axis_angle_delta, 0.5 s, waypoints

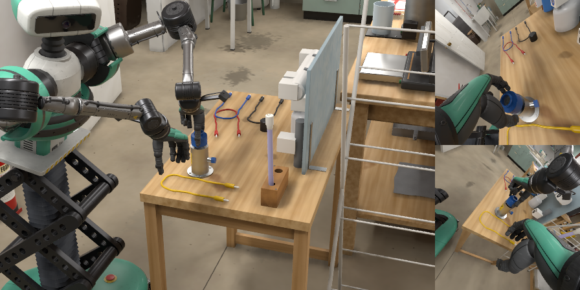R 437 -70 918, 1 -1 -100, 12 99 -1, 59, tips 15 10 124, 21 84 125, 4 84 125, -12 85 122, -27 84 111. L 435 170 887, 2 0 -100, 31 -95 0, 60, tips 15 -9 124, 23 -84 125, 6 -84 125, -10 -40 66, -21 -39 60. Base. Camera 1074 -1441 1760, -30 83 -46, 94 33 -2

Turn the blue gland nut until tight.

right position: 0.0 0.0 0.0; gripper: 5.9; thumb: 0.0 0.0 0.0; index: 0.0 0.0 0.0; middle: 0.0 0.0 0.0; ring: 0.0 0.0 0.0; little: -0.1 0.4 -0.1
left position: 0.0 0.0 0.0; rotation: 0.01 0.04 -1.00 12.9; gripper: 3.0; thumb: 0.0 -1.5 0.0; index: 0.0 1.1 0.0; middle: 0.0 1.1 0.0; ring: 0.0 0.0 0.0; little: 0.0 0.0 0.0
base: 0.0 0.0 0.0
